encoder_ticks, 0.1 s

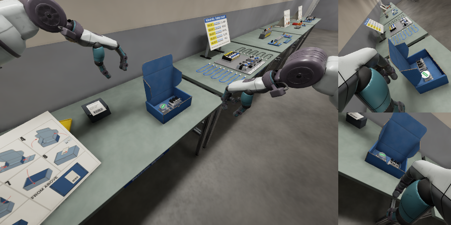R joints 110 76 -84 126 82 -56 15, 604 -266 211, -1 0 -100, 80 60 -1, 16, tips 21 33 153, 23 83 155, 9 55 93. L joints 122 63 -86 108 92 -57 7, 731 234 328, 8 -6 -100, -76 64 -10, 58, tips 21 -19 153, 30 -97 155, 5 -97 155. Torso joints 470. Base. Camera 203 2 584, 72 0 -70, 0 -100 0
3301,2913,1088,3479,2975,1406,2220,16,21,33,153,23,83,155,9,55,93,3433,2765,1074,3275,3096,1397,2123,58,21,-19,153,30,-97,155,5,-97,155,470,0,0,2048

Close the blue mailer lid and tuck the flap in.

3301,2913,1088,3478,2976,1406,2219,16,22,33,153,23,83,155,9,54,92,3433,2764,1074,3275,3096,1397,2124,58,21,-19,153,30,-97,155,5,-97,155,470,1,-8,2054
